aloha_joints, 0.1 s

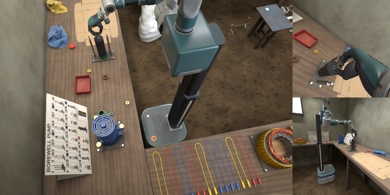R joints -33 58 29 111 56 -56 11, 408 -456 1047, -1 0 -100, 100 -10 -1, 16, tips 15 30 124, 24 62 125, 7 60 125, -10 43 56, -22 42 51. Torso joints 895. Base. Camera 344 518 2036, -13 -41 -90, -97 23 3
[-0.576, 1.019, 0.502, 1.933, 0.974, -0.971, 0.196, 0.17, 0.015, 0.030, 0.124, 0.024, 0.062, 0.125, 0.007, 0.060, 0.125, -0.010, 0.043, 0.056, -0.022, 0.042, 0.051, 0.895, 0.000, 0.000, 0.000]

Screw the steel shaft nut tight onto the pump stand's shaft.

[-0.568, 1.012, 0.481, 1.928, 0.961, -0.958, 0.199, 0.01, 0.017, 0.050, 0.117, 0.022, 0.051, 0.121, 0.006, 0.052, 0.121, -0.010, 0.043, 0.056, -0.021, 0.041, 0.051, 0.895, 0.000, 0.000, 0.000]
